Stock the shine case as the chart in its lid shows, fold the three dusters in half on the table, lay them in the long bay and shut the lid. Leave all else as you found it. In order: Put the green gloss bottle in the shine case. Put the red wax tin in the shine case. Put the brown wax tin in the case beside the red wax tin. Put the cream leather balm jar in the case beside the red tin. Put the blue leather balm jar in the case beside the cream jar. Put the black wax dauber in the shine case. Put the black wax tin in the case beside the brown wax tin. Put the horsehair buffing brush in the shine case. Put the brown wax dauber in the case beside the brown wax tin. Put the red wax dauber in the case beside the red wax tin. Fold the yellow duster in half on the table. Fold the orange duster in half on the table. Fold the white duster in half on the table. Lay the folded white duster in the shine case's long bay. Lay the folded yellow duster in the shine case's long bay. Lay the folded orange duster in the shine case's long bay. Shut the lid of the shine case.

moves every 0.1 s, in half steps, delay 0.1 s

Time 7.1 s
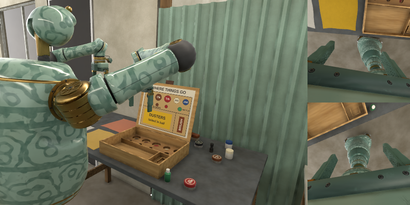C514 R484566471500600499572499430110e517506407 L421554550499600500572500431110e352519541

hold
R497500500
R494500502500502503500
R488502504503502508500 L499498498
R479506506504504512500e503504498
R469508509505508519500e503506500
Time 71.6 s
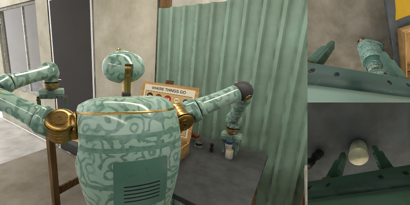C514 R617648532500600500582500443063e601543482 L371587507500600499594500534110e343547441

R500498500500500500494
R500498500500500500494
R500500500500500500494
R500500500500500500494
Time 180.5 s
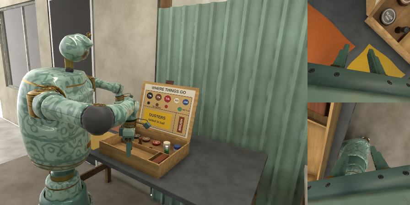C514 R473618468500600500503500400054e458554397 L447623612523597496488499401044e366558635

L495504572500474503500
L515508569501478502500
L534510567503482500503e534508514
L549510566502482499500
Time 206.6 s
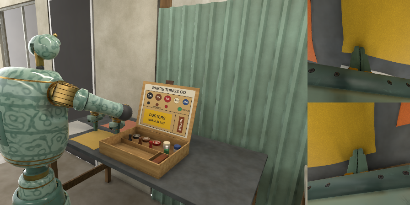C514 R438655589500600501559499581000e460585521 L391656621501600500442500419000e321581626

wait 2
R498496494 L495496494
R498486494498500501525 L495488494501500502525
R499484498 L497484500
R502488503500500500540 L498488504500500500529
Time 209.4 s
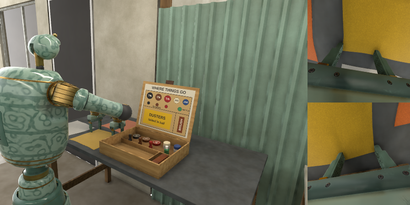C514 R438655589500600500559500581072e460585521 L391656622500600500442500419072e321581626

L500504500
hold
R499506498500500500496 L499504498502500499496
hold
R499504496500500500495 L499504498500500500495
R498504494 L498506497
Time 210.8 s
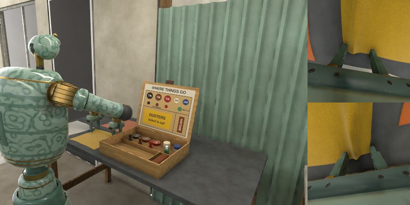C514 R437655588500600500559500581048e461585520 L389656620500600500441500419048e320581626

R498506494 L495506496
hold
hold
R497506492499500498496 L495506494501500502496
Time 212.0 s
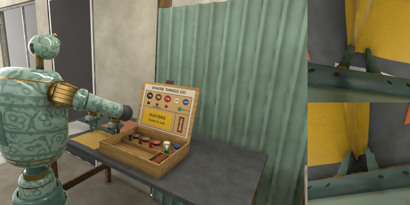C514 R435655585500600500559500581024e461585519 L388656618500600500442500419025e318581627

R498506494500500500495 L494506495501500502494
R497506492 L492506493
R498506494500500500495 L495506494500500500495
R497506492 L495506494
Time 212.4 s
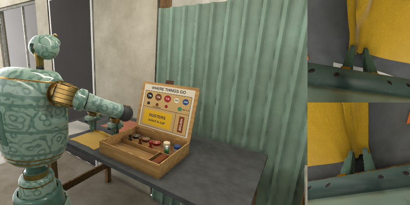C514 R435655585500600500559500581017e462586518 L387656617500600500442500419015e318581627

R497506492499500498494 L494506495500500500496
R495506491 L492506493
R493506491498500501496 L494506495500500503497
R494506489 L492506493
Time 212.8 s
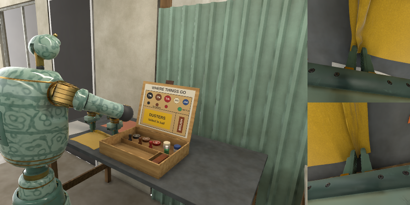C514 R434655584501600501559499581006e462585518 L387656617501600500442501419008e317581627

R495506491498500501495 L494506492
R495506491 L494506492
R495506491 L492506493
L492506493
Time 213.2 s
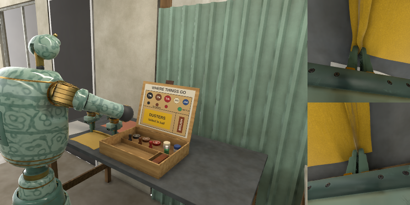C514 R434655583500600501559499581002e462586517 L386656616500600501442501419007e317581627

hold
hold
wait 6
R495496491 L495496494
R494484489 L493486491
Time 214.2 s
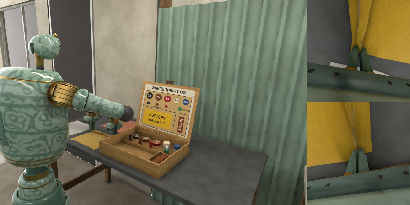C514 R434655583500600501559499581002e462586517 L386656616500600500442501419007e317581627

R494470492 L493470491500500500495
R493462491 L493462491
R493460491 L493458491
R493458491 L493460491
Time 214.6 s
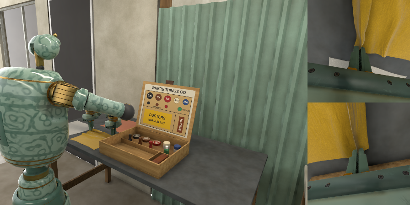C514 R432649581500600500559500581002e465581516 L384649614500600500442500419003e315576629

R494466492 L494466492
R495474494 L495476494
L498486497
hold
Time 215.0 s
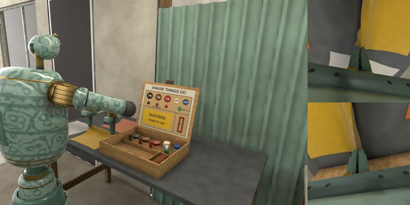C514 R431642579500600500559500581002e466578516 L383643612500600500442500419003e314573629

R500500500
hold
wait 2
R496498495 L496498495
R493496491 L493496491
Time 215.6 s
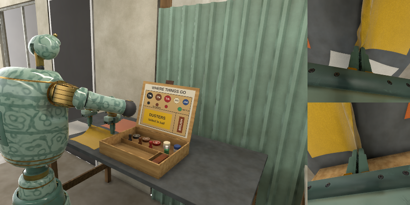C514 R431642579500600500559500581002e466578516 L383643612500600500442500419003e314573630

R489496486 L489496486
R485496481 L488496481
R483494478 L486496478
R480494475 L483494475
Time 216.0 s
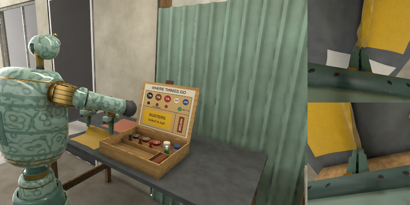C514 R429641577500600500559500581002e467578515 L382642610500600500442500419003e313573630

R478496472 L479498473
R478498469 L478502472
R478502469 L478506469
R477508470 L478510469
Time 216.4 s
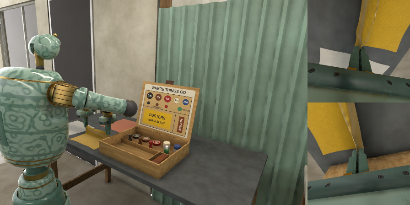C514 R425640571500600500559500581002e468577512 L377642604500600500442500419003e311572630

R477510470 L478514469498502501500
R477512470 L478514469
R480518470497500502500 L479516473497500502500
R481522472495500504500 L480520475495500504500
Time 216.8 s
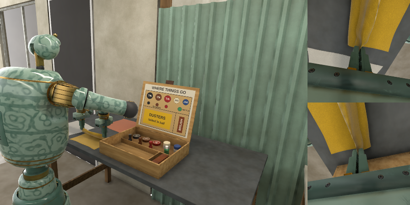C514 R420642564500600500559500581002e468578511 L373644598500600500441499419003e309574630

R482522476494500505500 L482522476495500504500
R485522481494500505500 L486520478495500504500
R490520487494500505500 L490518487494500505500
R494518492494500505500 L494516492494500505500
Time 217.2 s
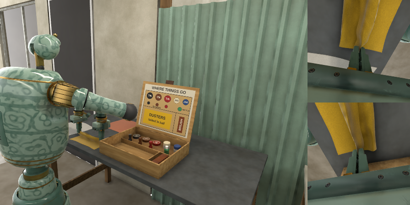C514 R417647559497600496559505580002e468581509 L369649593497600496441495419003e309577629

R496514495495500504500 L496514495494500502500
R498512497497500502500 L498510497495500504500
hold
hold
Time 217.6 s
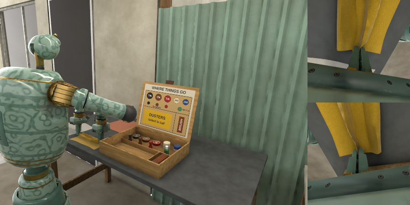C514 R416651558494600492559510580002e467584509 L368652592494599492442490419003e309579628

hold
R496498495500500500511 L496500495500500500510
R494500492500500500521 L495500491500500500520
R494500489 L494500489
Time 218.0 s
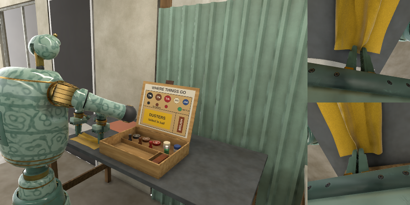C514 R415651558494600492559510580016e467584509 L368652591493599491442489420023e309579628

R493498491500500500509 L491500489500500500510
R493498491 L491500489
R493500491500500500510 L493500491500500500510
R491500489 L493498491
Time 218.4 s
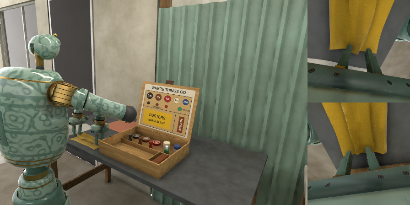C514 R414651555494600492559510580043e467584508 L366652589493599491442489420043e309580628

R491500489500500500510 L493498491500500500510
R493498491 L493498491
R493498491 L493500491
hold
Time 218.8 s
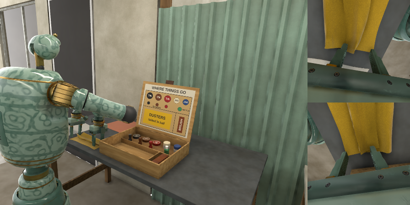C514 R412651554494600492559510580053e467584508 L365652587494599492442489420053e308580628

hold
hold
R500500500
R500502500 L500500500
L500502500
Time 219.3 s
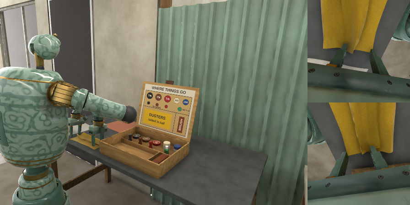C514 R412651553494600492559510580053e467584508 L365652587493599491442489420053e308580628

R499502498 L499504498
R499504498 L499504498
hold
R500502500 L500502500
